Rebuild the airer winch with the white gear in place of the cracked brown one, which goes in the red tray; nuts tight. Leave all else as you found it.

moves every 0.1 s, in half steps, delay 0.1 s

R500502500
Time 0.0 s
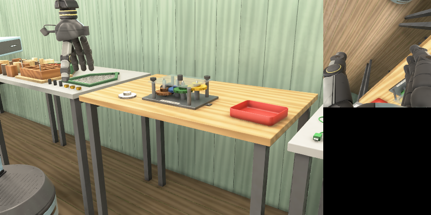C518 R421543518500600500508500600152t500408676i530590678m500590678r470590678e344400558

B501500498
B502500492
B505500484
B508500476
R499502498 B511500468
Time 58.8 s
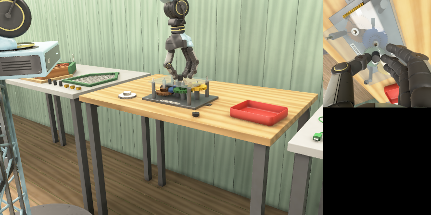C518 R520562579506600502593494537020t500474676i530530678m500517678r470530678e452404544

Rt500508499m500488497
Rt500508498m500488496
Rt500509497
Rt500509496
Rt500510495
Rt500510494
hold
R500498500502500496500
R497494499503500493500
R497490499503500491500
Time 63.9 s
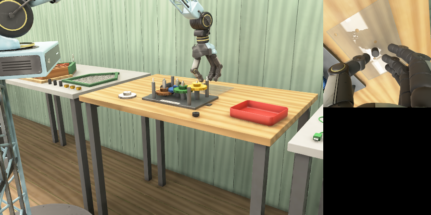C518 R554573623512599505592487536031t500470675i530534678m500524679r470534678e468437566

R482490443t500497501
R481516445500500500500i500499500m500504500
R487536461
R493536478
R496526493
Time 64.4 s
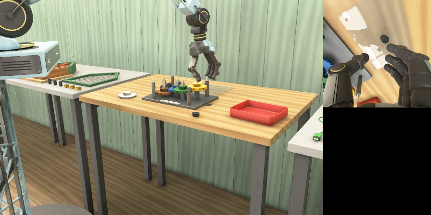C518 R551574610513599505592486537041t500467676i530532678m500531678r470532678e467432561

hold
hold
hold
Rt500499500i500501500r500501500
Rt500491503i500513503m500509503r500513503
Rt500472506i500540504m500528505r500540504
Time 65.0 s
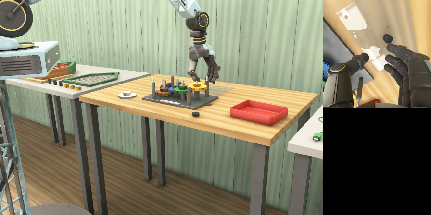C518 R550576610513599505592486537042t500466676i530532678m500532678r470532678e468432561

Rt500454504i500574490m500542503r500574490
Rt500450497i500569483m500548497r500569483
Rt500464495i500553476m500535495r500553476
Rr500523486
Rt500490497i500513490r500514489
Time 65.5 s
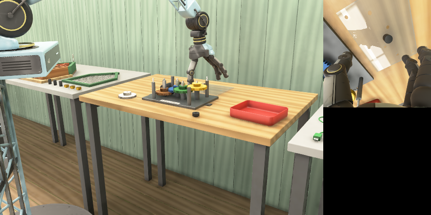C518 R550576610513599505592486537150t500413678i530616664m500587679r470615664e468432561

Ri500506495
Rt500500499m500499500
R501494497498498504500t500505500m500495500
R500484493497496507500t500508500m500492500r500501500
R497476485497490509500t500509499m500490499
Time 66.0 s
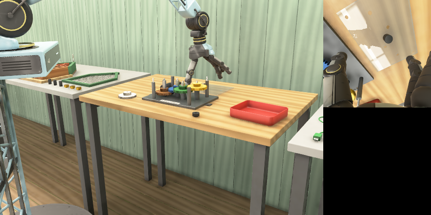C518 R550575610511599504592488537152t500411677i530625657m500587679r470624657e468432561

R493472478497484509500t500510499m500490499
R492468472497478509500t500509499m500490499
R490468466495474508500t500507500m500490500
R490470462496472505500t500506500m500489500
R488472463499472503500t500506500m500489501
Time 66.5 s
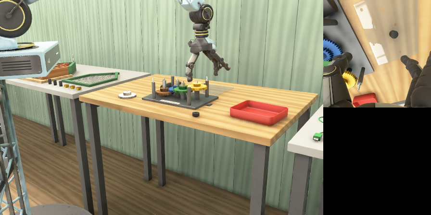C518 R548567603504600502585496553123t500424676i530625657m500571678r470625657e469427553

R486474459501470502500t500507499m500488500
R485474455500466500500t500508499m500488500
R484476449500464500500t500508500m500489500
R483476447498462501500t500508500m500489500
R481476445499460503500t500509500m500489496
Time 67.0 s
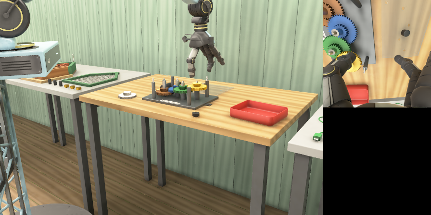C518 R544560592503600503565496576096t500434676i530625657m500554678r470625657e467418541

R483476447500462500500t500509500m500488491e484464453
R483480451500466500500t500510500m500489486
R485484458500468500500t500510500m500490486
R487494461499468503500t500509499m500496492
R487504458499470503500t500510494m500497495
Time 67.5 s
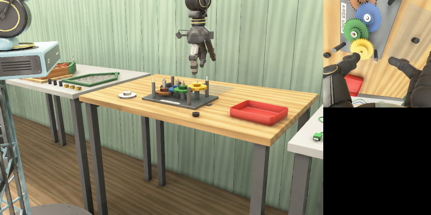C518 R540554580502600504538496593065t500447676i530625657m500535663r470625657e465411529

R487516461498472501500t500511489m500499498
R489524464500476500500t500511485m500499499
R490532473500480500500t500509489m500499500
R494538480500486500500t500507499i500497502m500492498r500498501
R495542489500492500500t500496505i500499500m500501500r500499500
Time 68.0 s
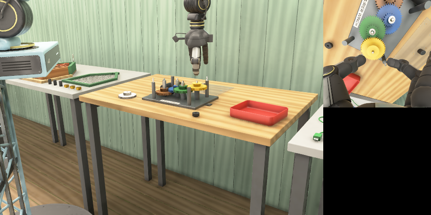C518 R537559571501600504516496599047t500463661i530625657m500533660r470625657e467412523

R497542495t500498500i500501499m500502500r500501499
R501538497t500502496i500502499m500501500r500502499
R502536499500500500500t500502495m500502501
R500534500t500502496
R500528500
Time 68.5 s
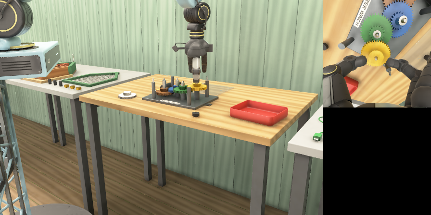C518 R537569570501600504514496599045t500464660i530625657m500533660r470625657e471417524

R498522501
R500518500r500501499
hold
R500504500
hold
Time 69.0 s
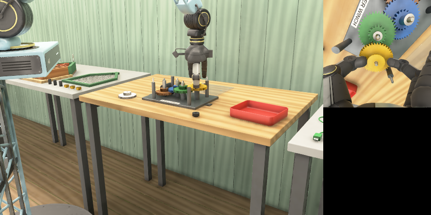C518 R537573570501600504514496599046t500465658i530625657m500534660r470623658e473419525

Rr500502498
hold
hold
Rt500501500m500496500r500502498
R499502498t500505500m500493500
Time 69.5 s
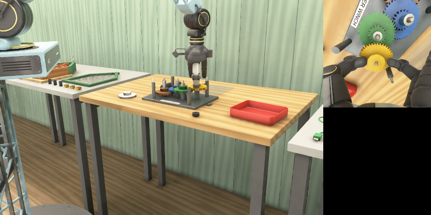C518 R537573570501600504514496599046t500465658i530625657m500534660r470623659e472419525

Rt500508500m500490500r500502498
Rt500506500m500495500
Rt500501500m500499499
Rt500501499i500499501m500496497r500501499
Rt500503498i500495504m500493496r500498502
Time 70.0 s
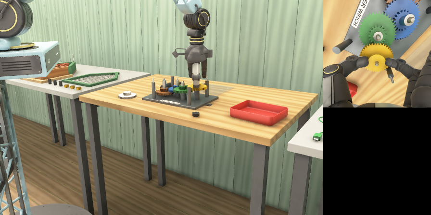C518 R537573569501600504514496599036t500469658i530625657m500528661r470622660e472419525

Rt500504498i500492507m500491496r500493505
Ri500492506m500492497r500491507
R500500500t500505499i500492506r500492506
R500498500i500492506r500496503
R500494500t500505498i500492505
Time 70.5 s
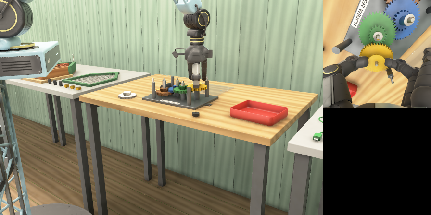C518 R537573569501600504514496599034t500469658i530614665m500527659r470609669e472419525

R500490500i500492505
R500486500i500492505r500499500
R500480500i500492505r500499500
R500470500
R500454500i500496502r500496502
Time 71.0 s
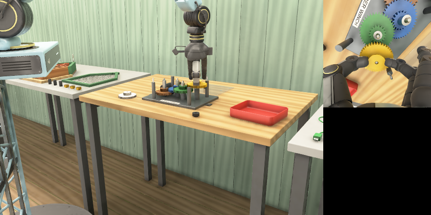C518 R537569569501600504514496599034t500469658i530602673m500527660r470607670e470416524

R502442499r500493504
R513436494
R527438490i500498501m500492498r500494503
R546456482501502502500
R560480478501504502500
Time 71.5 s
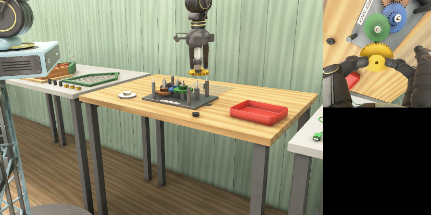C518 R540554568501600504514496599034t500469658i530599675m500527660r470600674e466410520

R568512473498504501500r500497501
R568538473500504500500
R563554476500504500500i500499500r500497501
R561562477499504498500
R557572478499504498500
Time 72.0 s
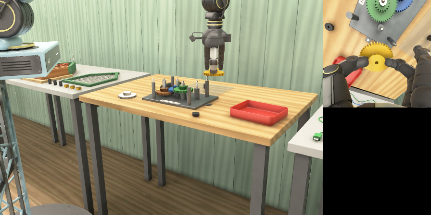C518 R557560562500600504518496598034t500469658i530597676m500527660r470595676e477423518

R555584479501504497500i500498501
R554588477501504497500
R549584480
R533576488502502499500
R517566494
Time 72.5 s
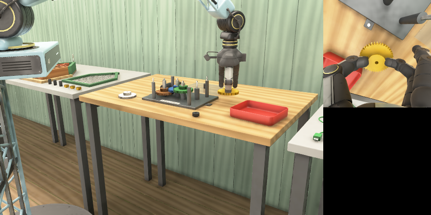C518 R570580557500600503520497598034t500469658i530595676m500527660r470595676e488442518

R505548497
R500530500499500498500
R500514500
hold
hold
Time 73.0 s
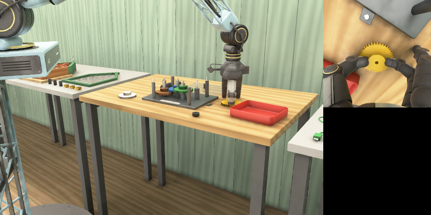C518 R572589556501600504521496598034t500469658i530595676m500527660r470595676e490446518

hold
Rt500503499m500494498
Rt500501499m500498499
Rt500499500m500501500
hold
Rt500499500
R500500500t500499500m500501500
R500486500t500496500m500503500
R498466501t500494501i500507497m500506500r500509496
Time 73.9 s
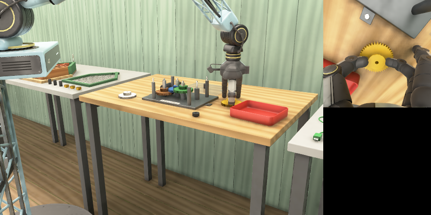C518 R572588556501600504521496598039t500467657i530595676m500529661r470595676e490446518

R488444503500502500500t500495500i500517490r500517490
R474432507500506500500t500499500i500517490m500503499r500520488
R450434515500512500500i500516490r500516489
R430442524498518501500i500515489r500512491
R413446527498522501500i500511491r500509493
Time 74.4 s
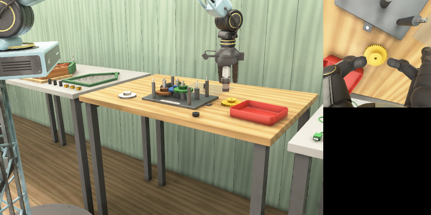C518 R563572559502600504528496596047t500464657i530617664m500534660r470617663e481430520

R409448528498522501500i500507494r500507495
R409458528500522500500
R411472529501522502500i500502498
R407484529499524503500
R402492532499524503500
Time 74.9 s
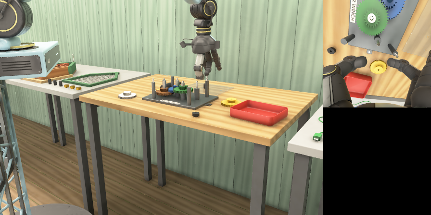C518 R539563566503600504547496588046t500464657i530624657m500534660r470624657e466412526

R407508529498522501500
R424526523498518501500
R449550514499512503500
R472564508501508502500r500500499
R488562503
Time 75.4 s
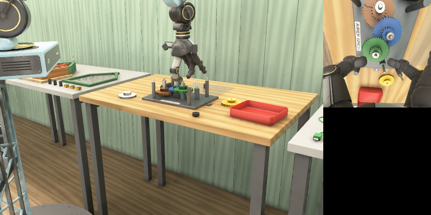C518 R523570571503600503560496580046t500464657i530625657m500534660r470624658e462410534

R496546500r500501499
R500524500
hold
hold
hold
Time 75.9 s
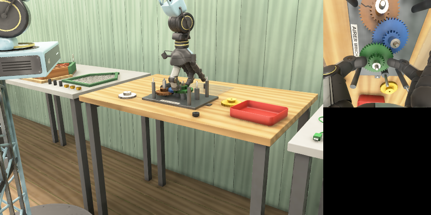C518 R522576572502600503560496580046t500464657i530625657m500534660r470625657e465413536

Rt500500501
Rm500499500
Rt500503500m500496500
R499500498t500506500m500492500
Rt500510500m500490500
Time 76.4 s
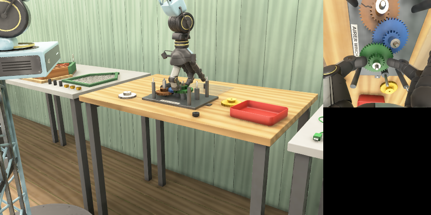C518 R522576572502600503560496580043t500465658i530625657m500532660r470625657e465413536

Rt500512500m500489500
Rt500501499i500499501m500499499r500499501
Rt500500499i500495504m500497498r500495504
Rt500502497i500493506m500494496r500493506
Rt500503498i500492506r500493506
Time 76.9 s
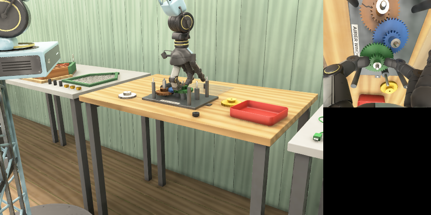C518 R522576572502600503560496580031t500471658i530621660m500526659r470621660e464413536

R500502500t500505498i500492506m500493497r500492506
Ri500492506m500493498r500492506
Ri500492505r500492506
Ri500492505r500492505
R500500500i500492505r500492505
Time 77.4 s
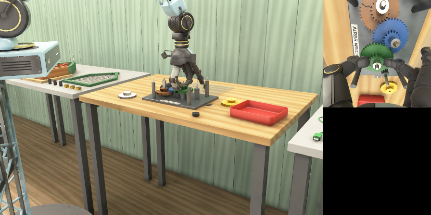C518 R522576572502600503560496580030t500472657i530609669m500525659r470610669e465413536

R500496500i500492505r500493504
R500492500i500492505r500492504
R500488500i500491504
R500484500r500494503
R500478500i500495502r500494503
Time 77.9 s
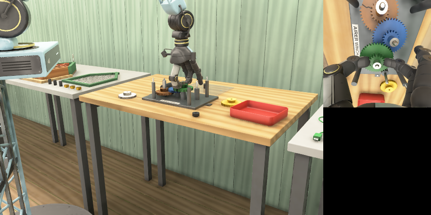C518 R522573572502600503560496580030t500472657i530596675m500525659r470599674e463411535

R500468500
R500458500
R500442500
R500430500
R511428498498490501500
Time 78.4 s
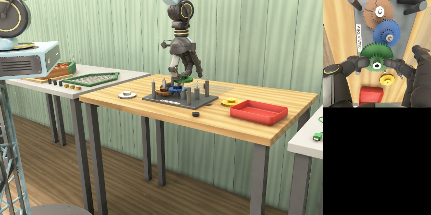C518 R522561572503600503560496580030t500472657i530594676m500525659r470595676e457404532

R522436498498480501500
R534458494500470500500
R539476494500464500500
R541496493501462502500
R543510496501462502500
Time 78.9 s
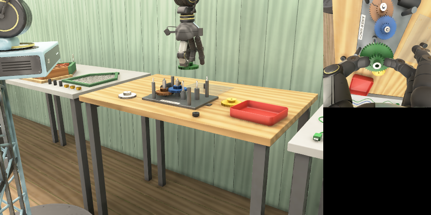C518 R529550571502600503540496592030t500472657i530594676m500525659r470595676e456402526

R539530494500466500500
R533546496500470500500
R519554497500480500500
R509552499
R502532499
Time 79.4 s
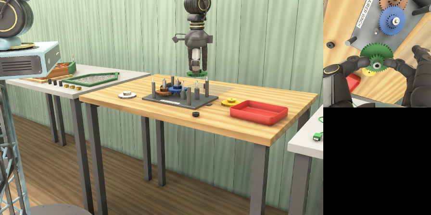C518 R537561570500600503516497599030t500472657i530594676m500525659r470595676e467412523

R497514499
hold
hold
hold
hold
R500502500
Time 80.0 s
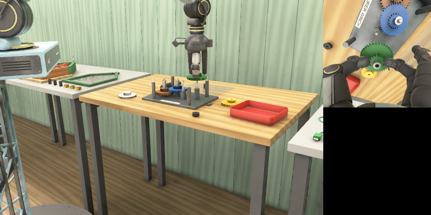C518 R537562570500600504516496599030t500472657i530594676m500525659r470595676e468413524

R502506499
R502508499
R502510499
R499510498
R499512498
R500514500
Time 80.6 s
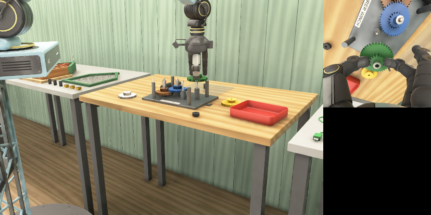C518 R537564569500600504516496599030t500472657i530594676m500525659r470595676e469414524

R500514500
R498514501
R498514501
R500514500
R500512500
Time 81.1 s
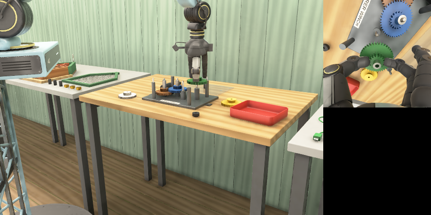C518 R537567569500600503517497599030t500472657i530594676m500525659r470595676e470416524

R500512500
R500512500
R500514500
R500514500
R500514500
